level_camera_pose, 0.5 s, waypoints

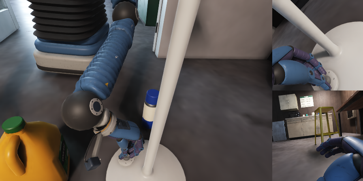R -520 320 215, 75 46 -48, -30 -41 -86, 116, tips 15 -27 139, 23 111 142, 6 111 142, -11 112 137. L -3 440 243, 0 100 0, -94 0 -34, 16, tips 14 -27 145, 23 -58 142, 6 -59 142, -10 -52 137. Camera 490, 4 60 80, 100 -7 0
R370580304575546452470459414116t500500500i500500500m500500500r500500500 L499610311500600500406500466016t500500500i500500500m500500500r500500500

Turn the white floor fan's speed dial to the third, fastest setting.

L500610311499600500414499551001t504466495i497518493m500512495r500499500
